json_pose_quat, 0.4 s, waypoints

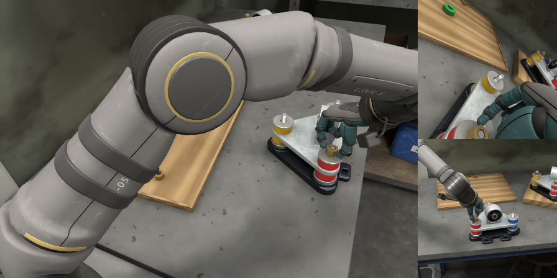R 480 -251 98, 0 0 -100, 61 79 0, 13, tips 10 22 105, 18 56 106, 5 38 59. Base. Camera 12 -246 516, 66 34 -67, 41 -91 -6
{"arm": {"position": [0.480, -0.251, 0.098], "rotation": [0.000, 0.322, 0.947, 0.000], "gripper": 0.013, "thumb": [0.010, 0.022, 0.105], "index": [0.018, 0.056, 0.106], "middle": [0.005, 0.038, 0.059]}, "base": [0.000, 0.000, 0.000]}

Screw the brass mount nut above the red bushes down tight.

{"arm": {"position": [0.480, -0.252, 0.098], "gripper": 0.000, "thumb": [0.008, 0.036, 0.104], "index": [0.022, 0.042, 0.103]}}
